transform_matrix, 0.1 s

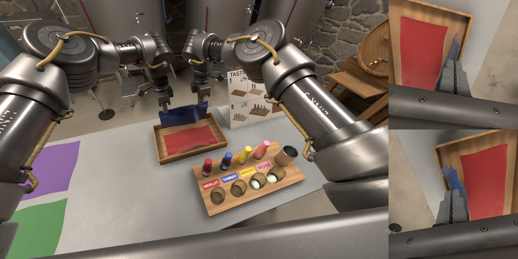R 669 -104 157, 0 0 -100, -98 -19 0, 2. L 636 67 157, 0 0 -100, 98 19 0, 2. Base. Camera 126 -9 620, 63 -7 -77, -12 -99 0
right matrix: 0.191 -0.982 -0.003 0.669 -0.982 -0.191 -0.005 -0.104 0.004 0.003 -1.000 0.157; gripper: 0.002
left matrix: -0.191 0.982 0.003 0.636 0.982 0.191 -0.001 0.067 -0.001 0.003 -1.000 0.157; gripper: 0.002
base: 0.000 0.000 0.000

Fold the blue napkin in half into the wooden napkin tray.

right matrix: 0.190 -0.982 -0.002 0.669 -0.982 -0.190 -0.005 -0.104 0.004 0.003 -1.000 0.157; gripper: 0.001
left gripper: 0.000
